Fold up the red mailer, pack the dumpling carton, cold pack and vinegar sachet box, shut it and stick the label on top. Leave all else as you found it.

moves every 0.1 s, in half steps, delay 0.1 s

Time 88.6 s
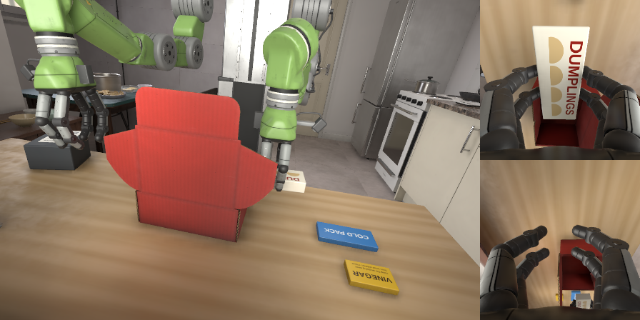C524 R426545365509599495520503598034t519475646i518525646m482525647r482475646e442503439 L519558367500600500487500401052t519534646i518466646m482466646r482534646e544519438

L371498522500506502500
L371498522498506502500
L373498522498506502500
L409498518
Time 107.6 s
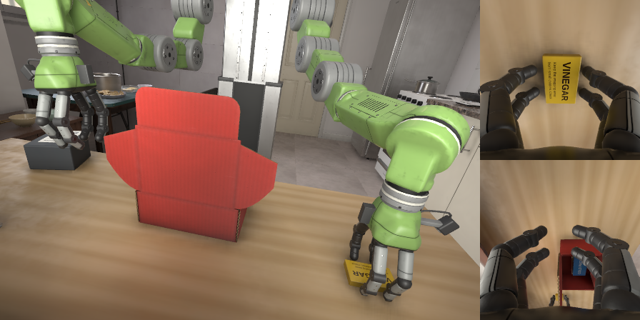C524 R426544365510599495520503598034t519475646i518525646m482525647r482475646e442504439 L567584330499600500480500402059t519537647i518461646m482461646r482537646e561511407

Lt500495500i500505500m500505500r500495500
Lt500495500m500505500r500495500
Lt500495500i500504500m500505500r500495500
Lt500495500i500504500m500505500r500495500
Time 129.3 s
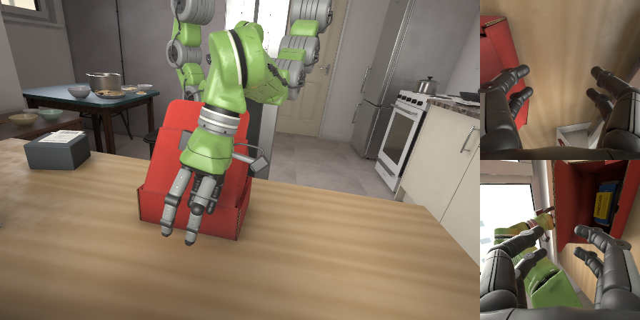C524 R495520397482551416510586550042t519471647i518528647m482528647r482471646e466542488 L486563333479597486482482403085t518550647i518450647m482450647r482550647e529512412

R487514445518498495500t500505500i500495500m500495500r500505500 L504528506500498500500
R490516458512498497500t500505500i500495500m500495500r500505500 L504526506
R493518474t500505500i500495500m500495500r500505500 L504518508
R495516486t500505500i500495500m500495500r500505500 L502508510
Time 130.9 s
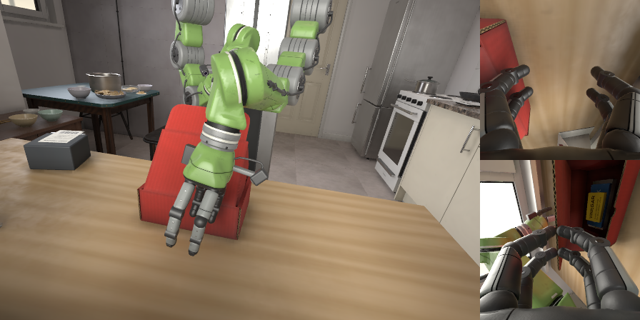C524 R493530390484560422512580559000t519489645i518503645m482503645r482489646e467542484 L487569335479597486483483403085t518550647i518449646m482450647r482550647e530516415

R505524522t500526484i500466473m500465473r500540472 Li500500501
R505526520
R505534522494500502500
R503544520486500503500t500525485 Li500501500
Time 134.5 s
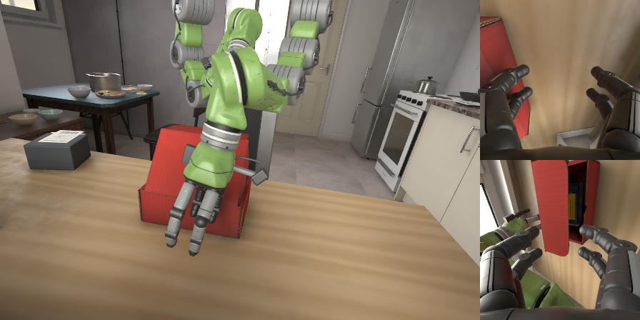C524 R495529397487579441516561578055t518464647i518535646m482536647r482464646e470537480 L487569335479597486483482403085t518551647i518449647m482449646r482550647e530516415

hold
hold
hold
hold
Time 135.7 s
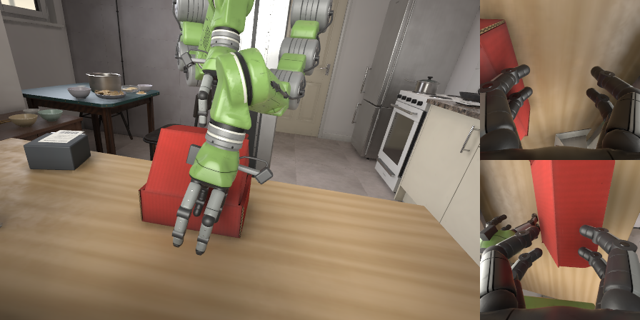C524 R491536379495597475516525595055t518464647i518535646m482536647r482464646e472515457 L489569336479597485487482402084t518551647i518450647m482449646r482550647e531518416

R500542500496500500500
R500544498494500500500
R500542500488500501500
R500538506484500503500m500499500
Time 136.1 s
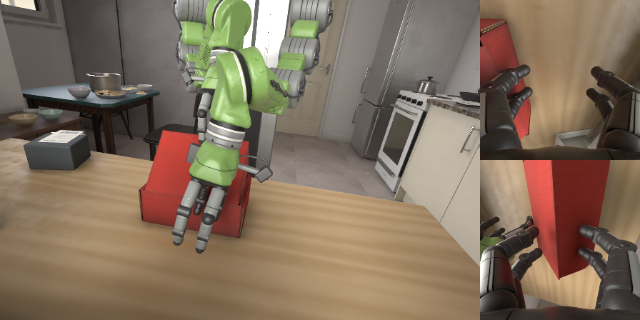C524 R491544379495596473516528595055t518464647i518535646m482536647r482464646e471521459 L489569336479597485487482403084t518551647i518450647m482449646r482550647e531518416

R500536510482500505500
R500532510482500503500i500500501
R500530508482500503500
R500528504484500503500m500498500
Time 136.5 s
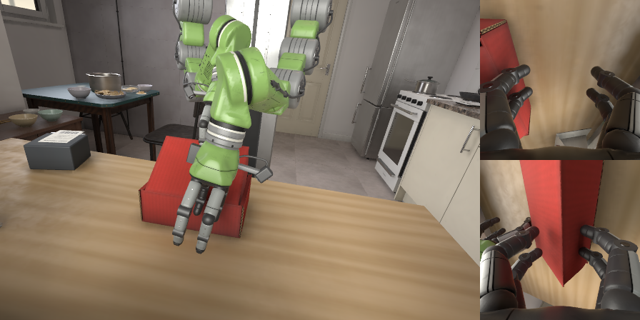C524 R491551380494592462515539591056t518464647i518536646m482536646r482464646e470529466 L489569336479597485487482403084t518551647i518450647m482449646r482550647e531518416

R500528500496500502500
R500526498508500500500i500499500 Li500499499
R498522500 Li500498499
R500520506500500500500i500498500
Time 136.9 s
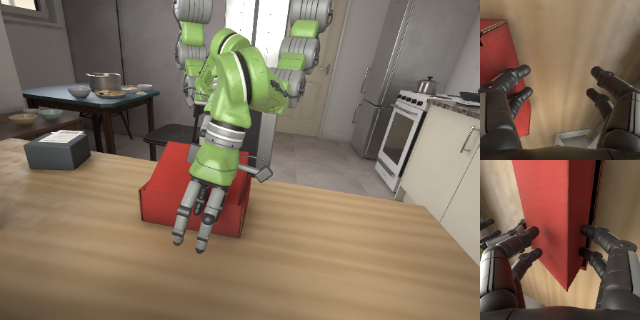C524 R492557380493592461515539591057t518464647i518537647m482536646r482464646e469532469 L489569336479597485487482403084t518551647i518451647m482449646r482550647e531518416

R500518510492500500500
R501516514490500500500m500497500 Li500498500
R503510514502500500500t500501500i500498500r500501500
R503508514516500497500m500497501
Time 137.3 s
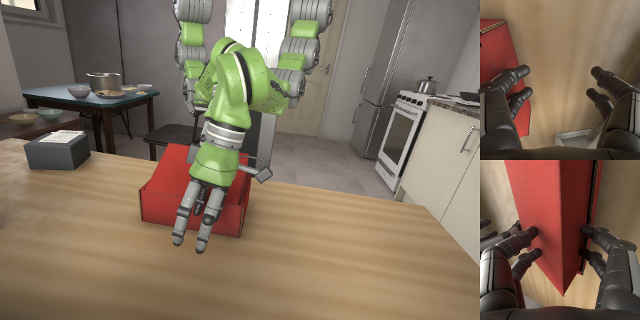C524 R492560382493590458515543589057t518463647i518536647m482536646r482463647e468535472 L489569336479597485487482402084t518551647i518450646m482449646r482550647e531518416

R503512512520500497500t500505499i500495499m500495499r500506499 Li500498500
R501520512518500497500t500508499i500491499m500491499r500511499
R500524510516500497500 Li500501500
R500524510512500497500t500507499i500493499m500493499r500510499 Li500501500
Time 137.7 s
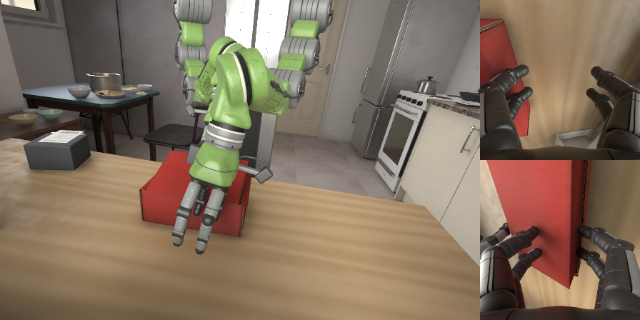C524 R492563384495595469515531594049t518465646i518531646m482531646r482464646e469533470 L489569336479597485487482402086t518551647i518449646m482449646r482550647e531518416

R500528508510500500500
R500532506508500500500t500506500i500494499m500495500r500512499
R500532504508502502500t500504500i500498500m500500502r500510499
R500534504508502502500t500502500i500501500m500502503r500508500
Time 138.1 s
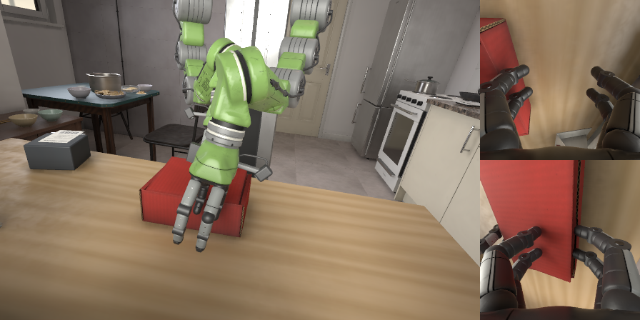C524 R492564385497596473516527595043t518467646i518527646m482525643r482464646e469533468 L489569336479597485487482403085t518550647i518450646m482449646r482550647e531518416

R500534502t500502500m500504503r500506500
Rt500501500i500502500m500505504
Ri500502500m500506504r500505500
R500528502t500501500 L502496498
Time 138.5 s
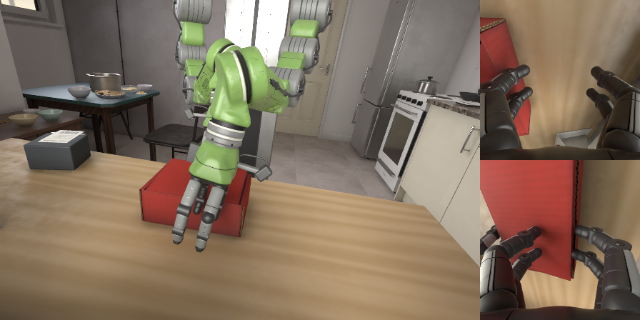C524 R492565385497597474516526595046t518467646i518528646m482524642r482463647e469532468 L489569336479597485487482403084t518550647i518450646m482449646r482550647e531518416

R500512502i500502501m500507505r500505500 L500470494
R500494502 L499440488i500499500
R500476502504500502500t500501500m500508504r500505500 L499420486
R500464504i500501500 L500422490
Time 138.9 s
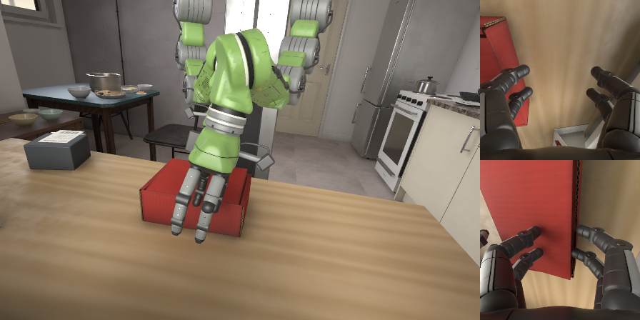C524 R492564385496597476516524596047t518467647i518531647m482526645r482466647e469532467 L489561334479597485487482403085t518550647i518450646m482449646r482550647e531516415

R500470504t500497500i500505500m500507501r500497500 L500448498
Rr500497500
R500496502
hold
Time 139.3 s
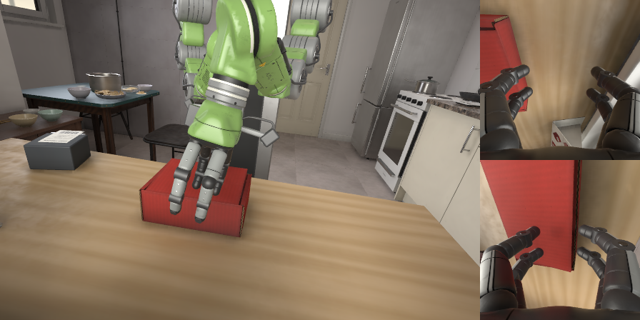C524 R492559385496597477516524596054t518465646i518534647m482535647r482465647e470529466 L489553333479597485487482403085t518551647i518450646m482449646r482550647e530511412

hold
hold
R503510516
R507524530
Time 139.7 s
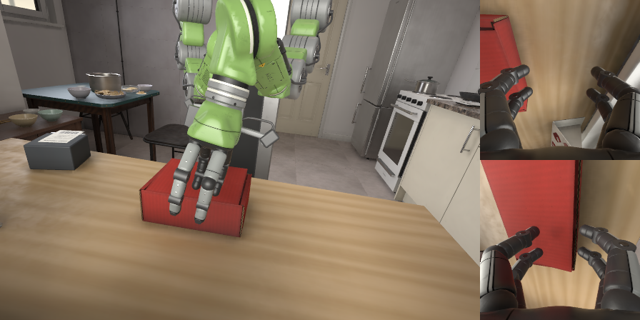C524 R492559385496597477516524596055t518464646i518535647m482535647r482465647e470529466 L489553333479597485487482402085t518551647i518450646m482449646r482550647e530511412

R507530532
R505530524
R503526514 L500498502
R502526508
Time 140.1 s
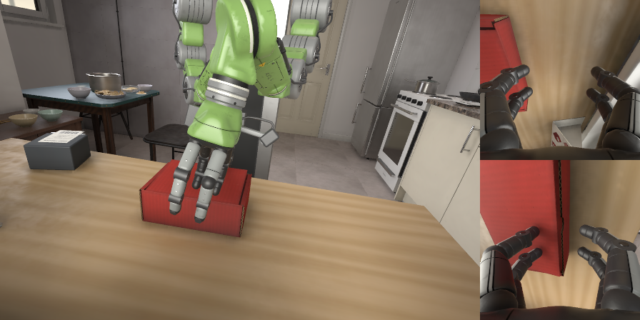C524 R494565390496597476516524596055t518464646i518535647m482535647r482463647e468533471 L489553333479597485487482403085t518551647i518450646m482449646r482550647e530511412

R500526504
R500524504r500502500
R500520504r500502500
Rr500503501
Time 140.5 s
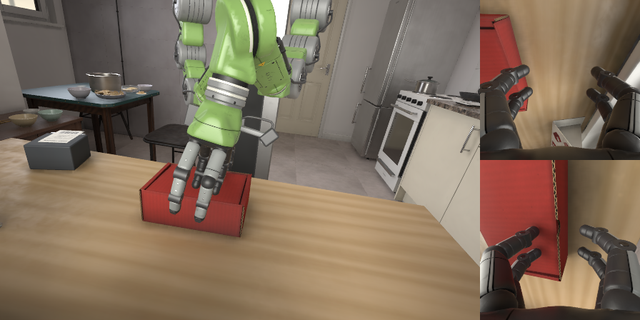C524 R494568391496597475516526595056t518464646i518535647m482535647r482462646e468534473 L489553334479597485487482403085t518551647i518450646m482449646r482550647e530511412

R500518502t500501500r500504501
Rr500505502
hold
R500516504t500501501r500505502
R500504504r500505502
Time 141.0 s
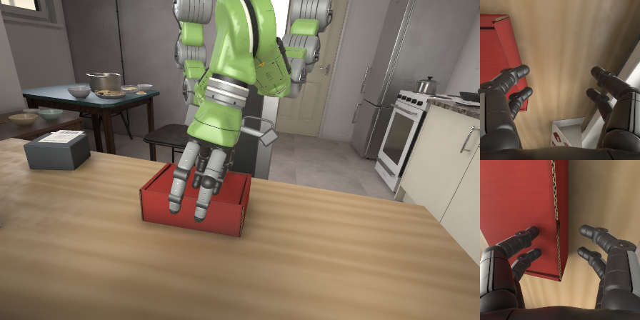C524 R494568390496596474516527595055t518464646i518535647m482535647r482463646e468535473 L489553334479597485487482403085t518551647i518450646m482449646r482550647e530511412

R500490504r500506502
R500478502t500501500
R500466502r500506500
R500460502t500500499r500499499
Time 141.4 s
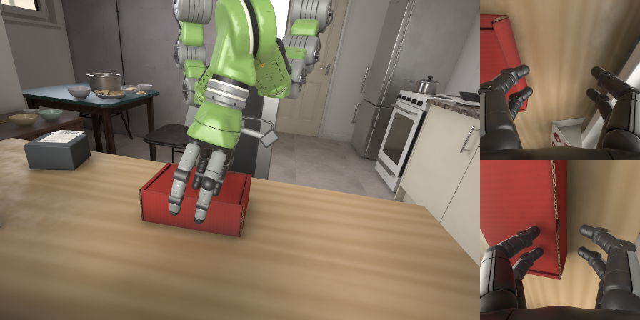C524 R494566391496597476516524596054t518465647i518535647m482535647r482467648e468534472 L489553333479597485487482402085t518551647i518450646m482449646r482550647e530511412

R500464504r500497499
R500478502t500499500
hold
R500498500
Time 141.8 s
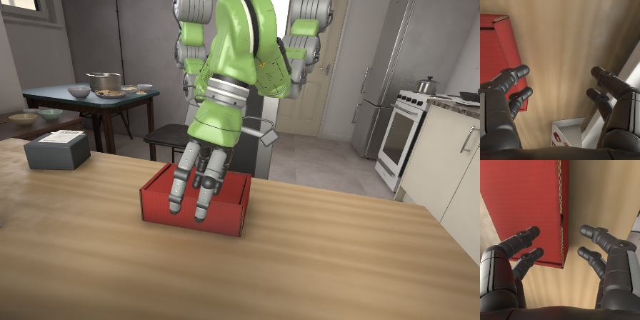C524 R494560391496597477516524596054t518465646i518535647m482535647r482466647e469531470 L489553333479597485487482403085t518551647i518450646m482449646r482550647e530511412

hold
R498496496496498500500 L506498504500496500500t500503500i500497500m500497500r500503500
R482484465474500505500 L536494508506482502500t500507500i500493500m500493500r500507500
R467468431448502508500 L569490513514466505500
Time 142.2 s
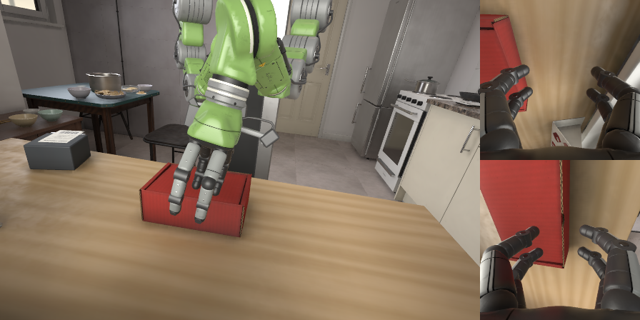C524 R494560390496597476515524596055t518464647i518535647m482535647r482465647e469531470 L489553333479597485488482402086t518551647i518449647m482449646r482551647e530511412

R458456416434502511500 L587488518518454507500
R454450416430502511500 L589490522520450507500
R448450424430502511500 L579494528522448507500
R441454433428502511500 L566498537524448507500
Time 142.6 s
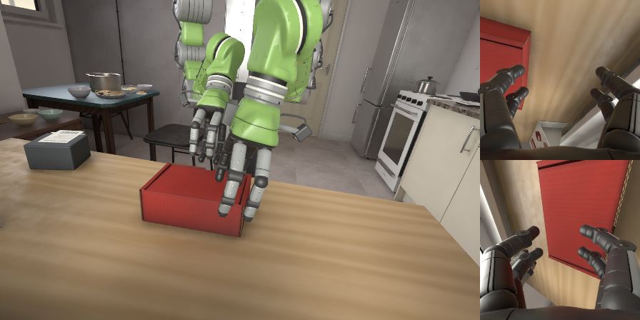C524 R485551374489580441513560579055t518464647i518535647m482535647r482465647e467537474 L505551337479597490517493402098t518557647i518443647m482443646r482557647e538515414

R427472443429502513500 L552502546524448507500
R414490454431504513500 L542504552524446507500
R396500469433504513500 L533506557522446507500
R383502481436504511500e484518543 L525510559522446507500e520514537
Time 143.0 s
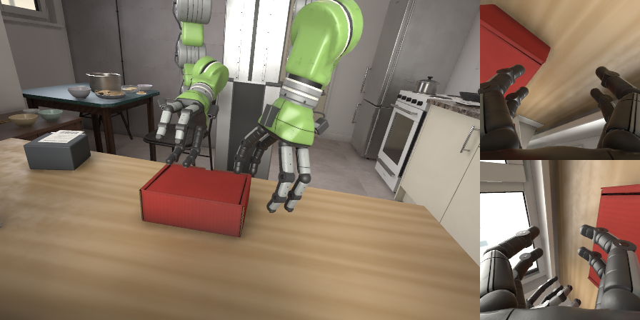C524 R471545360482543412508590543055t518464647i518535647m482535647r482465647e461543485 L516551345476597497551510415098t518557647i518443647m482443646r482557647e545519418

R374506500444504511500e488522553 L523512561524446507500e520508543
R370506512454504510500e496518538 L523512561524446507500e520506545
R369508522466504508500e501510526 L523512561524448507500e520510547
R375506526476502505500e502504510 L523510559522450507500e518506547
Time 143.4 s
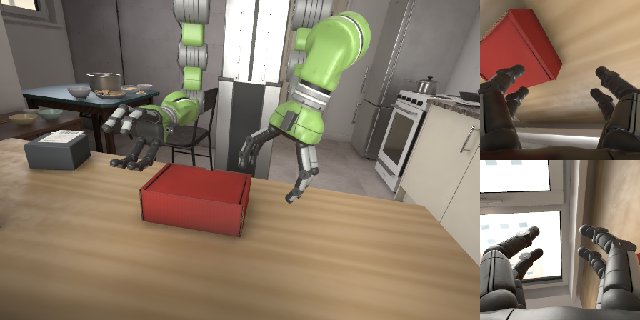C524 R446544358478506403501600506055t518464647i518535647m482535647r482465647e459548496 L521554357471596501578524443098t518557647i518443647m482443646r482557647e549522427

R405504524486502503500e504504504 L516510545518462505500e514504537
R433496519e502506500 L511506531512474503500e509502524
R451494514 L507504522510482504500
R455496512 L507504520508484504500
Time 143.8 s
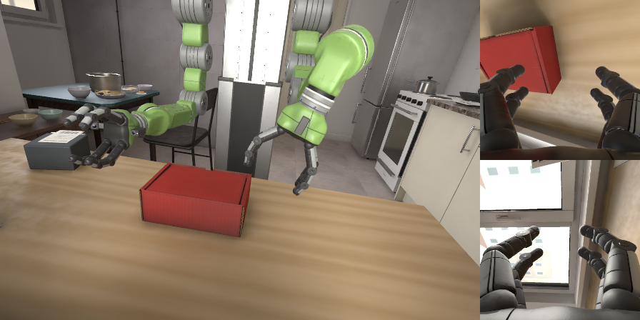C524 R427545362476495403499600495055t518464647i518535647m482535647r482465647e459548498 L525555366467594504589533470098t518557647i518443647m482443646r482557647e552524436

R455498514500494500500 L507504520506484502500
R459498516502492500500 L509504522506484502500
R441496523502494500500 L507502518506488502500
R413492532500494500500e493478484
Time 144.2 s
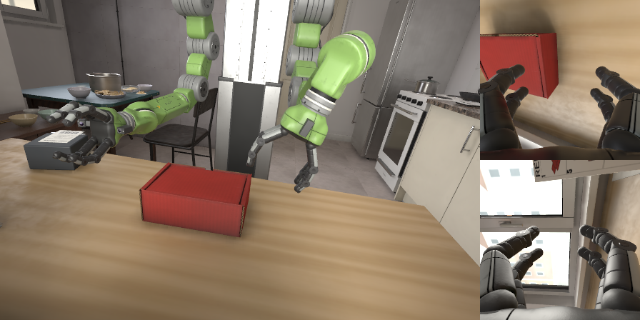C524 R419545364478494403499600495055t518464647i518535647m482535647r482465647e459533496 L526556370464593505592536482098t518557647i518443647m482443646r482557647e553524440

R396494545502490500500
R395496557504490498500 L500500500500500500500
R401496571504488498500
R408498582504488498500
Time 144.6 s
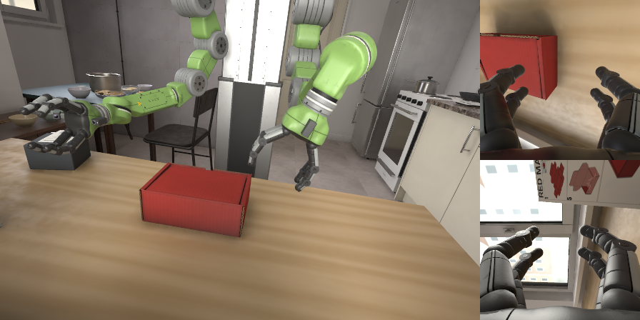C524 R399544372484496401499600496055t518464647i518535647m482535647r482465647e457528492 L526556371464593505592537485098t518557647i518443647m482443646r482557647e554524440

R412500594504488500500
R421502602502490500500
R429504609502490500500
R437504615502490500500
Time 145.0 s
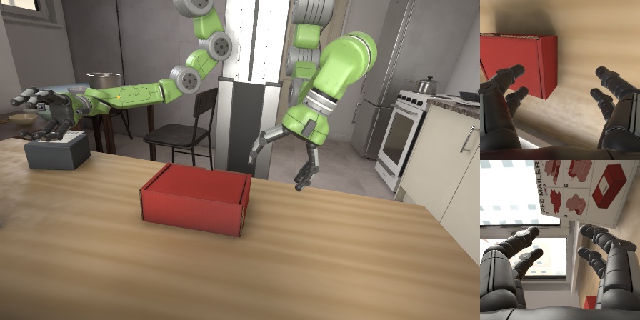C524 R382545391492499400500600499055t518464647i518535647m482535647r482465647e452526490 L526556371464593505592537485098t518557647i518443647m482443646r482557647e554524440

R447504619504490500500
R458506622504490502500
R468506626502488502500
R476508627502488500500
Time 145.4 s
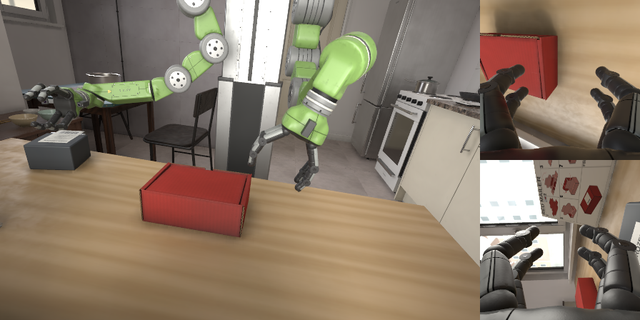C524 R370547415498502400500600502055t518464647i518535647m482535647r482465647e445526492 L526556371464593505592537485098t518557647i518443647m482443646r482557647e554524440

R484508629502490500500
R492508629502490502500
R500508628502490502500
R508510628504488502500
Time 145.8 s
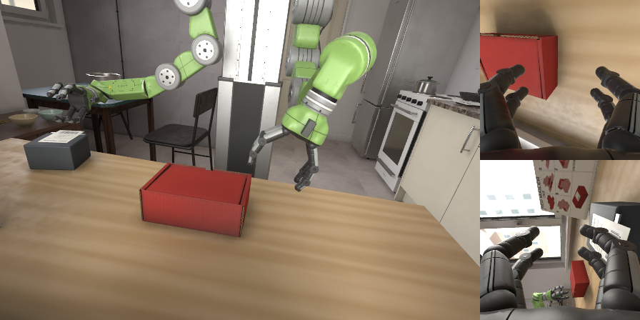C524 R367549442505504400500600504055t518464647i518535647m482535647r482465647e437525497 L526556371464593505592537485098t518557647i518443647m482443646r482557647e554524440

R510506596
R506500546
hold
hold
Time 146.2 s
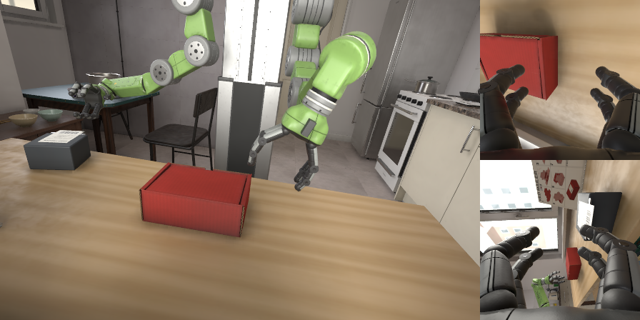C524 R368551462509506401499600506055t518464647i518535647m482535647r482465647e432522502 L526556371464593505592537485098t518557647i518443647m482443646r482557647e554524440

R502498498
hold
hold
R502496502 L502496504
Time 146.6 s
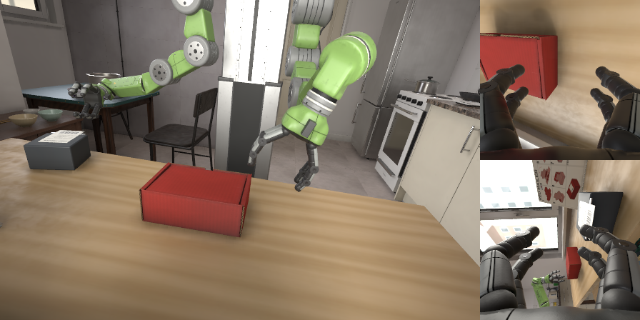C524 R368551461510506401499600506055t518464647i518535647m482535647r482465647e432522502 L526556371464593505592537485098t518557647i518443647m482443646r482557647e554524440

hold
R504498500
hold
hold
